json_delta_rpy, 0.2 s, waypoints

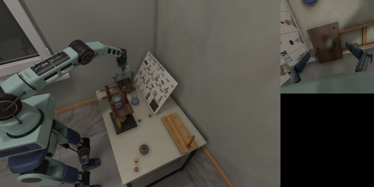R 513 446 61, -1 -1 -100, -98 -18 1, 134. Base. Camera 472 -429 874, 12 66 -74, 97 -23 -4

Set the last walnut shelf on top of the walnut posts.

{"arm": {"position": {"x": 0.0, "y": 1.0, "z": -13.0}, "rotation": {"roll": 0.4, "pitch": -0.2, "yaw": -1.3}}, "base": {"forward": 0.1, "left": 0.0, "turn_left": 0.0}}
